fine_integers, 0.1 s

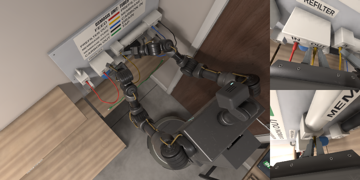R 703 61 1216, 63 65 -42, 4 -57 -82, 9. L 668 177 1219, 70 -7 -71, 7 -98 16, 22. Base. Camera 195 398 2321, 23 -20 -95, -64 -77 1
70339,6074,121578,-20638,3459,-7595,924,66832,17680,121926,27870,1930,11396,2224,0,0,0

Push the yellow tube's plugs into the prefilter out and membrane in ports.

70220,6183,121457,-20648,3460,-7592,2224,67060,17618,121788,27889,1930,11368,2224,27,0,-2
